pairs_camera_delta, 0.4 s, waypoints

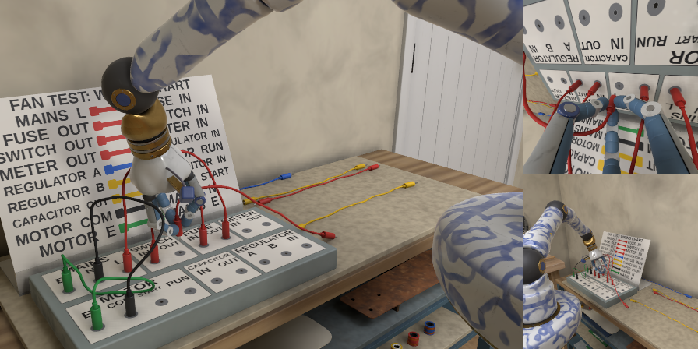R -138 75 831, 14 77 63, -99 17 1, 8, tips 0 -11 145, 13 6 146, -7 7 144. Base. Camera 461, 0 -94 -34

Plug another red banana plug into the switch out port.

position x=+3 y=+10 z=+3 rotation rx=+0.0 ry=+0.0 rz=+0.1 grip=-8 thumb thumb_x=+0 thumb_y=+9 thumb_z=-4 index index_x=-14 index_y=-7 index_z=-8 middle middle_x=+8 middle_y=-7 middle_z=-5 | base forward=+0 left=+0 turn_left=+0.0
